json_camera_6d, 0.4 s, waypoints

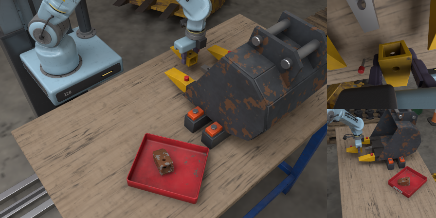R 110 -193 1134, 1 67 74, -81 44 -39, 40. Camera 803, 0 -66 -75
{"arm": {"position": [0.110, -0.193, 1.134], "rotation": [0.587, 0.595, -0.549, -0.810, 0.440, -0.388], "gripper": 0.040}}

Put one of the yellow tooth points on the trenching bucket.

{"arm": {"position": [0.132, -0.185, 1.151], "rotation": [0.630, 0.585, -0.511, -0.777, 0.472, -0.417], "gripper": 0.030}}
